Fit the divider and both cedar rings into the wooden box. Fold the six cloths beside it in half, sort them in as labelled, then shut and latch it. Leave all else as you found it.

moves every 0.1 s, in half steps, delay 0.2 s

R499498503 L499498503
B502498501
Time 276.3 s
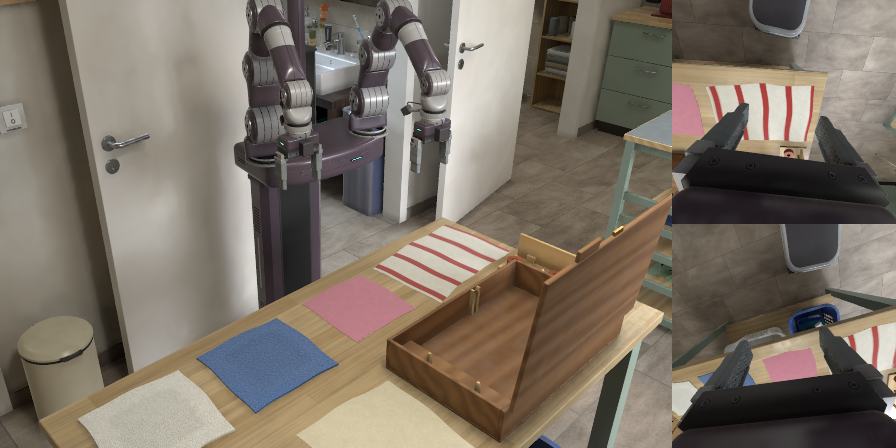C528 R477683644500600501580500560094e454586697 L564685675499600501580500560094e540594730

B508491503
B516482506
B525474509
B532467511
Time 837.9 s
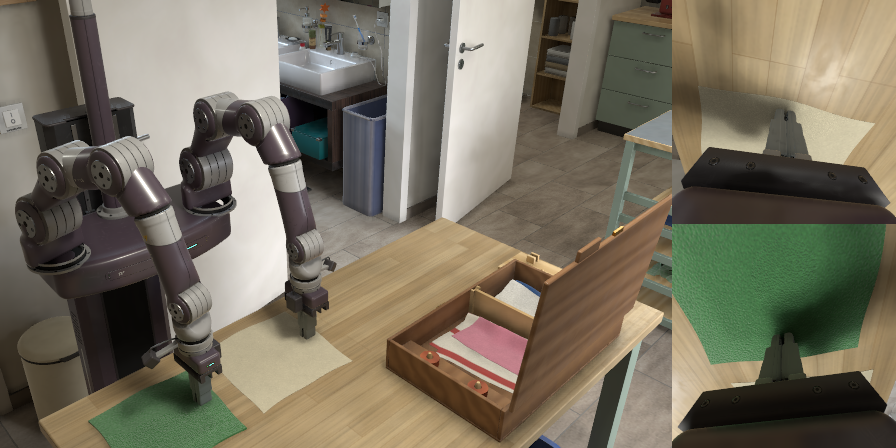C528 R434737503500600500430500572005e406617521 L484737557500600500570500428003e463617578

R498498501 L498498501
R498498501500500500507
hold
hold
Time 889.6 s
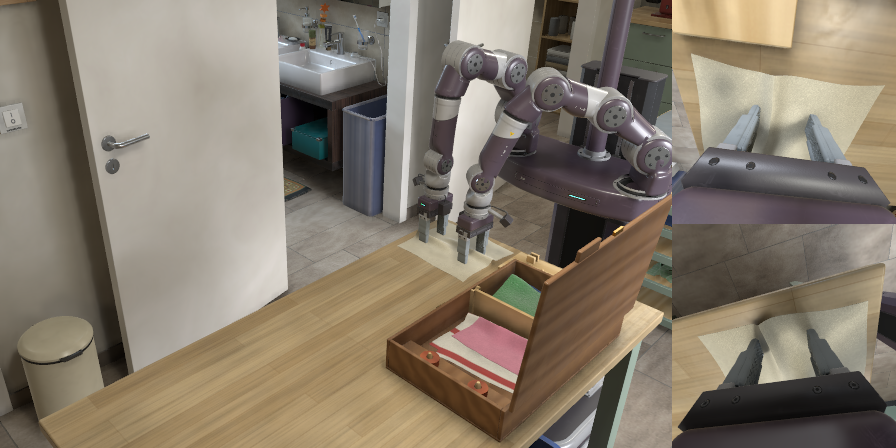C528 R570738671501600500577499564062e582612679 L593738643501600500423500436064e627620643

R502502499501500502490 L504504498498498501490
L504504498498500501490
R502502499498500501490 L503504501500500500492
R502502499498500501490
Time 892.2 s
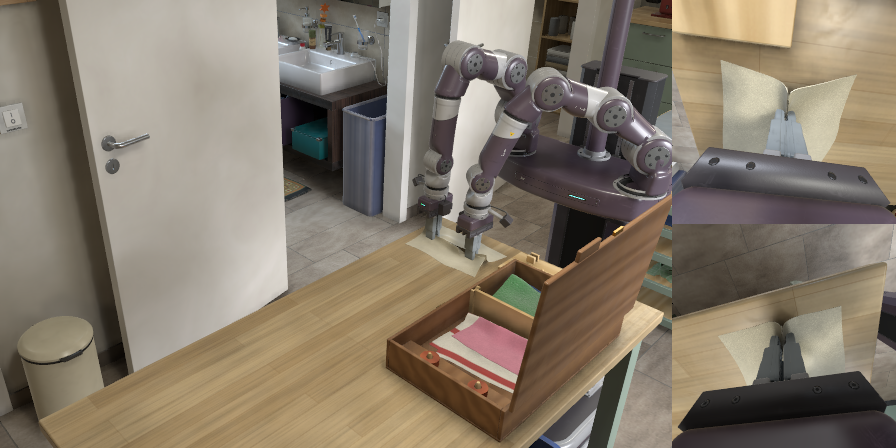C528 R570738671500600500576500565008e582612679 L593738643500600500423500436002e627620643

hold
L504506500
hold
L504504500
R501504502
hold
R501502502
hold
L504506498
hold
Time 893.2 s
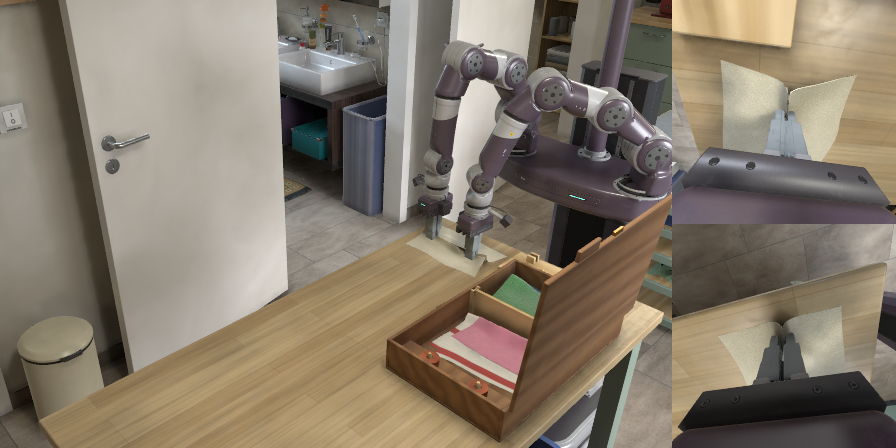C528 R570738671500600500576500565008e582612679 L593738643500600500423500436002e627620643

L504504500
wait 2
R503504501
hold
R501502502
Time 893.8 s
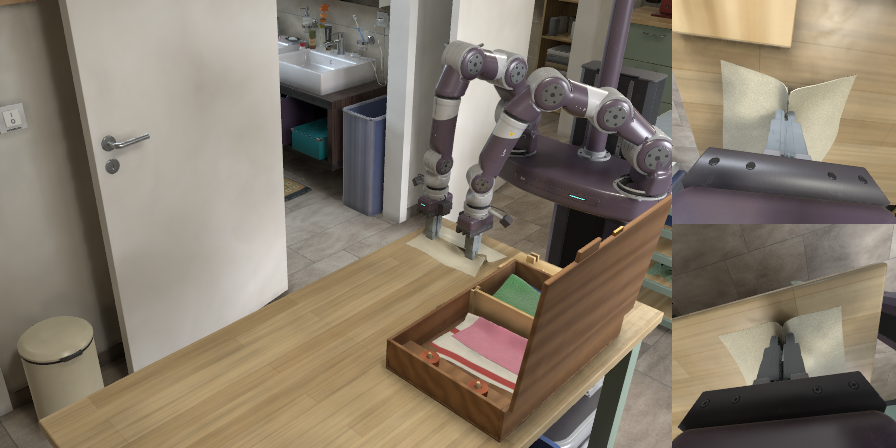C528 R570738671500600500576500565008e582612679 L593738643500600500423500436002e627620643

L504506500
hold
hold
L504504500
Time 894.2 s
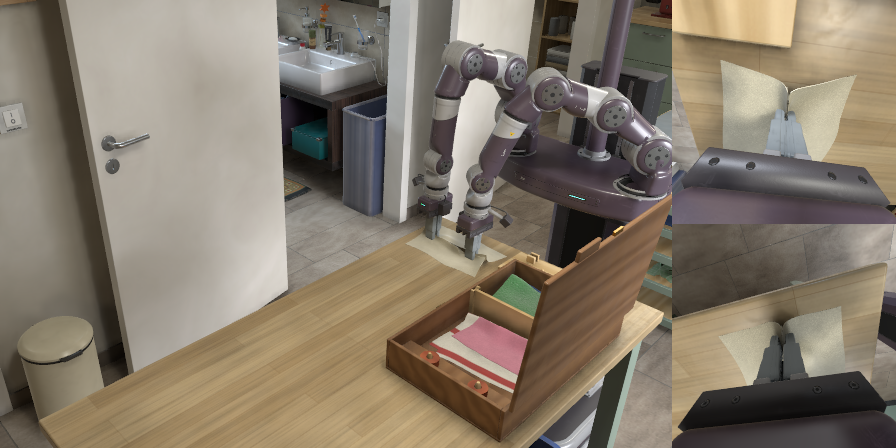C528 R570738671500600500576500565008e582612679 L593738643500600500423500436002e627620643

R503504501
hold
R503502501
hold
L504506500
hold
L504504500
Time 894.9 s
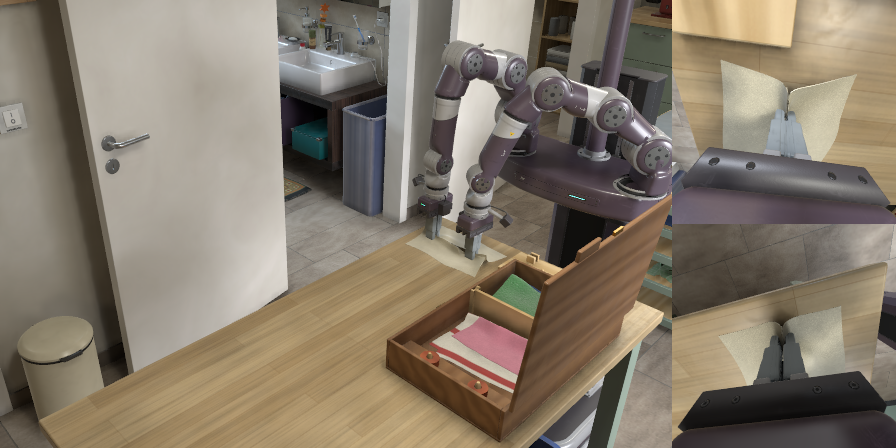C528 R570738671500600500576500565008e582612679 L593738643500600500423500436002e627620643

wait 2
R501504502
hold
R503502501
hold
R503502501501500502495 L504506500
hold
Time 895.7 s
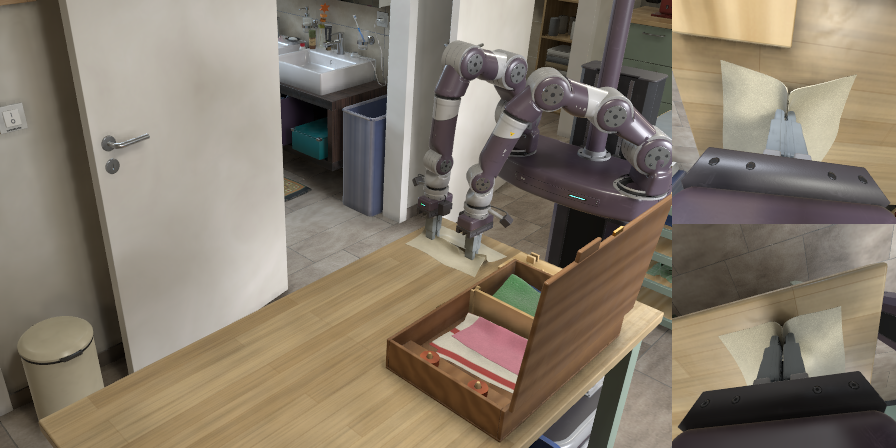C528 R570738671500600500576500565008e582612679 L593738643500600500423500436002e627620643

R503504501500500500500 L504504500
R501502502
hold
hold
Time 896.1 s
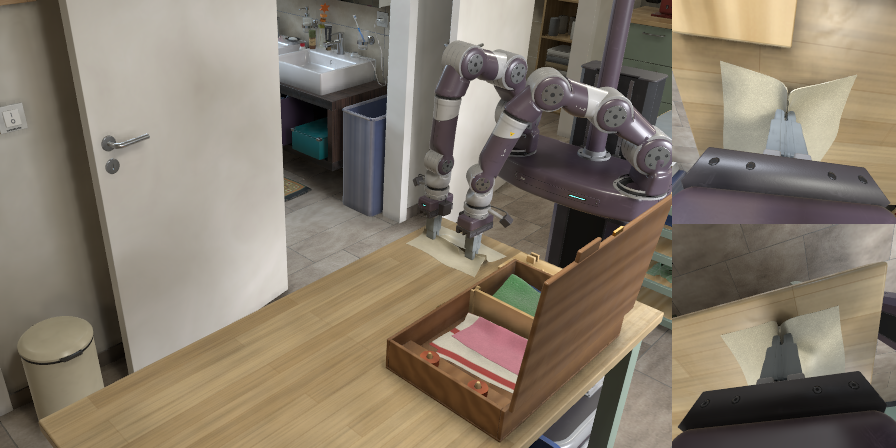C528 R570738671500600500576500564003e582612679 L593738643500600500423500436002e627620643

hold
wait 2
R501504502500500500510 L504506498500500500511
hold
R501502502 L504504500
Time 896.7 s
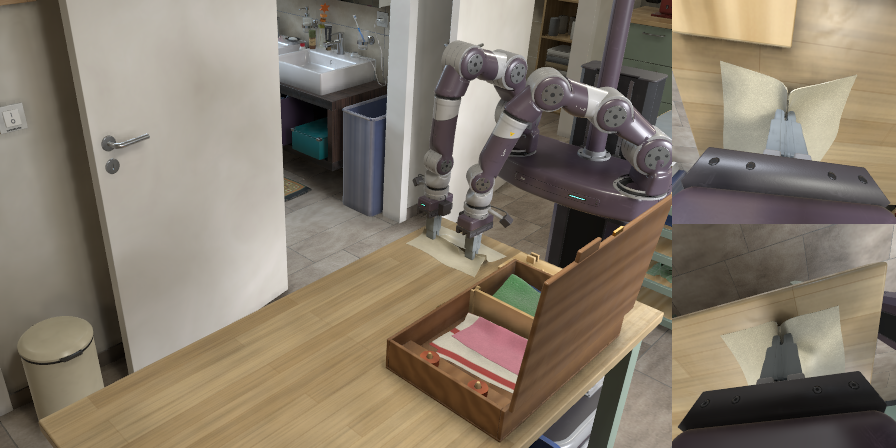C528 R570738671500600500576500564003e582612679 L593738643500600500423500436002e627620643

hold
hold
hold
hold
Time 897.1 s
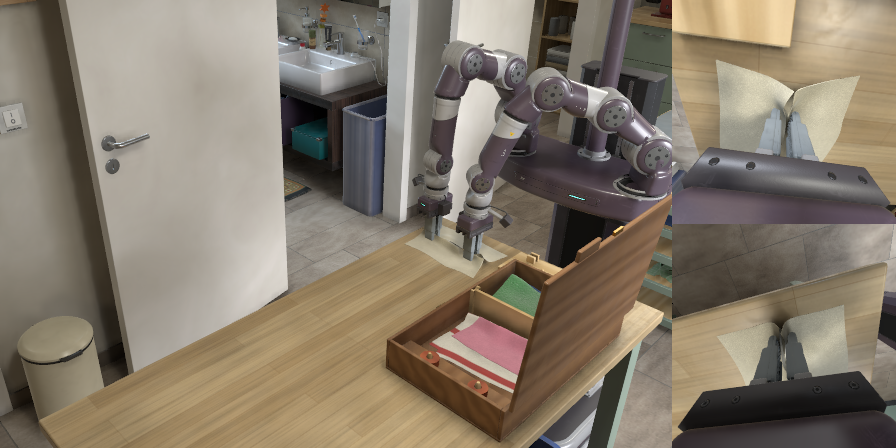C528 R570738671500600500577500564013e582612679 L593738643500600500423500436013e627620643

hold
hold
hold
R503504501
hold
R503502501
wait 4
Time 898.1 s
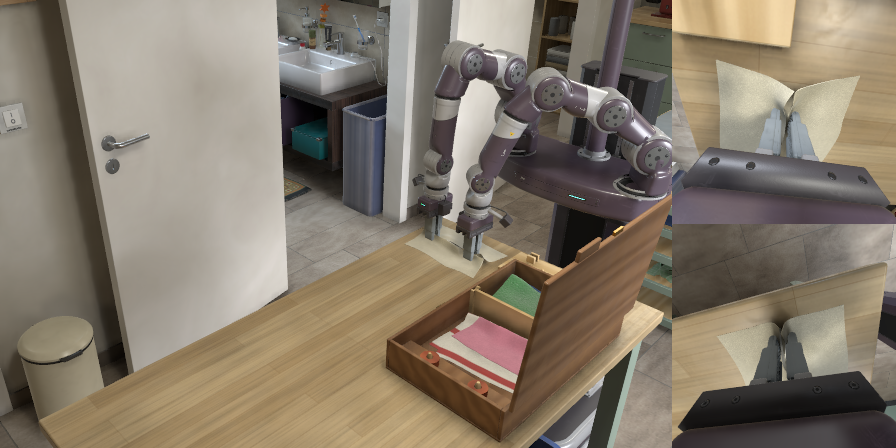C528 R570738671500600500577500564013e582612679 L593738643500600500423500436013e627620643

hold
hold
hold
R503504501
hold
R503502501
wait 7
R503504501
hold
R503502501
hold
hold
hold
hold
hold
hold
